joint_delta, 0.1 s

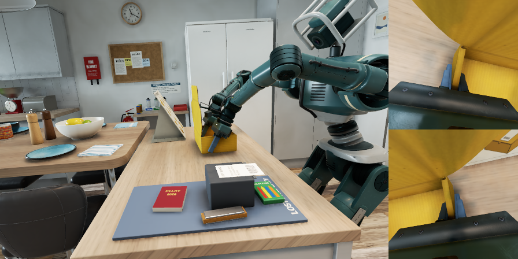R joints 100 46 -115 100 66 -54 61, 569 -226 28, 49 2 -87, 6 -100 1, 9. L joints 107 5 -124 87 77 -57 93, 552 4 28, 48 3 -87, 6 -100 0, 9. Torso joints 381. Base. Camera 664 895 328, -5 -97 -23, -100 7 -6

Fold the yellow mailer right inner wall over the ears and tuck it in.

R509470495529481475571491 L523547482555492523498491 B500500500
